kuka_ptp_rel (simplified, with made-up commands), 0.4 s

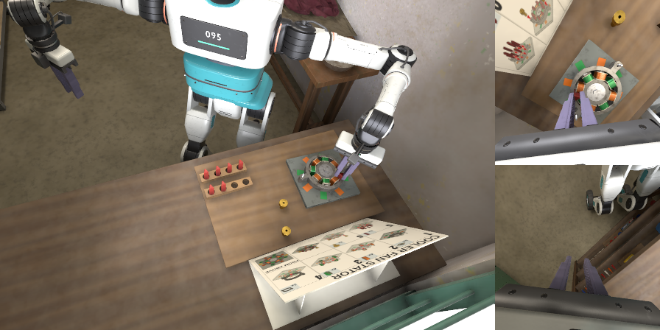R joints 108 81 -88 115 -79 106 -128, 359 -390 191, 0 0 -100, 28 96 0, 32. L joints 107 102 -104 116 -92 94 3, 302 495 86, 0 0 -100, -19 -98 0, 14. Torso joints 306. Base. Camera 864 279 900, -51 -9 -85, -29 95 8

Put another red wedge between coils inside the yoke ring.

R: PTP_REL {A1 -0.03, A2 0.05, A3 -0.02, A4 -0.04, A5 -0.03, A6 -0.04, A7 -0.09}
L: PTP_REL {A1 0.66, A2 -0.98, A3 2.10, A4 0.24, A5 1.35, A6 2.47, A7 0.70}
L: GRIP(29.7)
